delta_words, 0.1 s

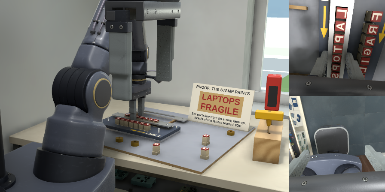R 2 89 449, 0 100 0, -43 0 -90, 110. L -23 379 1253, 0 100 0, -56 0 -83, 35. Base. Camera 427, 0 24 97, 100 -1 0

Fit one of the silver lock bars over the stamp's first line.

R right 0 tipaway 0 L down 5 close 9 B500500500
